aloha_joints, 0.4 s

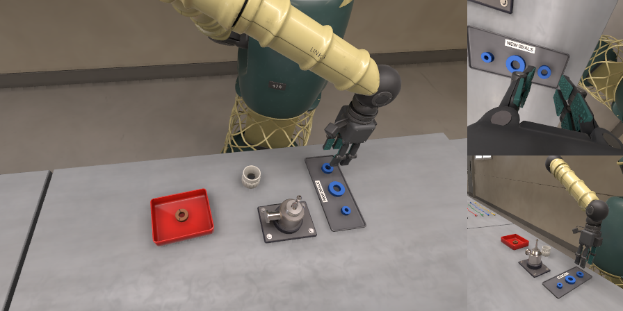R joints 127 5 74 118 -60 -64 -11, 441 211 937, 1 1 -100, -93 -37 -1, 47. Torso joints 505. Base. Camera 931 20 1498, -57 -13 -81, -26 96 4
[2.225, 0.082, 1.290, 2.058, -1.050, -1.113, -0.194, 0.42, 0.505, 0.000, 0.000, 0.000]

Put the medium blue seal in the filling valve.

[2.190, 0.061, 1.242, 2.070, -1.110, -1.065, -0.166, 0.42, 0.505, 0.000, 0.000, 0.000]
